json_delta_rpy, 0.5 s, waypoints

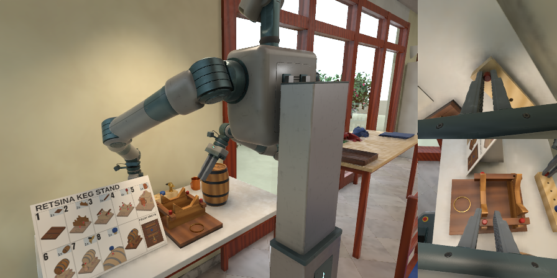R 394 46 219, 10 57 -82, 98 -17 0, 25. L 687 270 51, 0 0 -100, 89 -46 0, 14. Base. Camera -463 671 636, 77 -60 -21, -62 -78 -3

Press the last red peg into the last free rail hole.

{"right": {"position": {"x": 0.1, "y": -0.4, "z": 0.6}, "grip": 0.20}, "left": {"position": {"x": -6.5, "y": -2.3, "z": 39.0}, "rotation": {"roll": 0.2, "pitch": 0.1, "yaw": -0.5}, "grip": 0.00}, "base": {"forward": -0.4, "left": 0.4, "turn_left": 0.0}}
